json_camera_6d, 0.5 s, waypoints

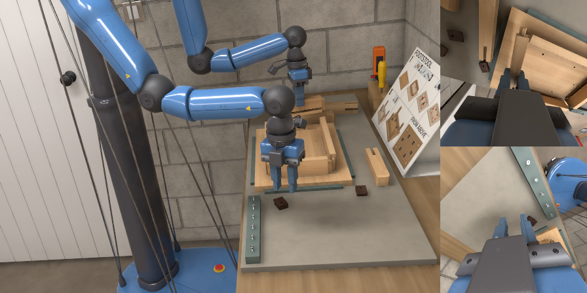R 161 95 1132, 13 89 44, -87 -11 48, 30. L 273 -156 1583, 14 89 44, 9 43 -90, 17. Base. Camera 753, -13 -89 -44
{"right": {"position": [0.161, 0.095, 1.132], "rotation": [-0.474, 0.447, -0.759, -0.871, -0.113, 0.478], "gripper": 0.030}, "left": {"position": [0.273, -0.156, 1.583], "rotation": [0.986, -0.164, 0.024, 0.094, 0.434, -0.896], "gripper": 0.017}, "base": [0.000, 0.000, 0.000]}

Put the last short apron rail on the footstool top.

{"right": {"position": [0.161, 0.095, 1.132], "rotation": [-0.474, 0.447, -0.759, -0.871, -0.112, 0.478], "gripper": 0.030}, "left": {"position": [0.259, -0.118, 1.610], "rotation": [0.988, -0.088, -0.129, -0.075, 0.454, -0.888], "gripper": 0.000}, "base": [0.000, 0.000, -0.001]}
